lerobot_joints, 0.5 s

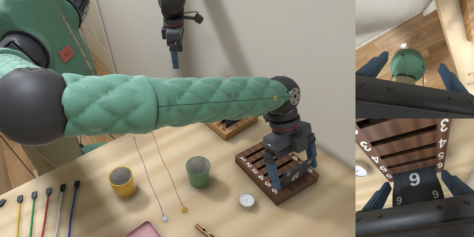R joints -60 134 46 94 84 -70 -81, 885 -441 63, 24 -34 -91, 81 59 0, 110. L joints 151 10 -143 129 139 -39 63, 542 21 128, 0 0 -100, 0 -100 0, 110. Torso joints 483. Camera 708 -929 684, -15 73 -66, 99 12 -10
{"right_j1.pos": -59.6, "right_j2.pos": 133.8, "right_j3.pos": 45.8, "right_j4.pos": 93.9, "right_j5.pos": 83.8, "right_j6.pos": -70.4, "right_j7.pos": -80.8, "right_grip.pos": 100, "left_j1.pos": 151.0, "left_j2.pos": 10.2, "left_j3.pos": -143.4, "left_j4.pos": 128.6, "left_j5.pos": 139.0, "left_j6.pos": -39.5, "left_j7.pos": 63.5, "left_grip.pos": 100, "t1.pos": 483.4}

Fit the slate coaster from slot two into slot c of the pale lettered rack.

{"right_j1.pos": -61.3, "right_j2.pos": 133.7, "right_j3.pos": 46.5, "right_j4.pos": 84.7, "right_j5.pos": 108.5, "right_j6.pos": -70.2, "right_j7.pos": -97.5, "right_grip.pos": 100, "left_j1.pos": 151.0, "left_j2.pos": 10.3, "left_j3.pos": -143.4, "left_j4.pos": 128.7, "left_j5.pos": 139.0, "left_j6.pos": -39.5, "left_j7.pos": 63.5, "left_grip.pos": 100, "t1.pos": 483.2}
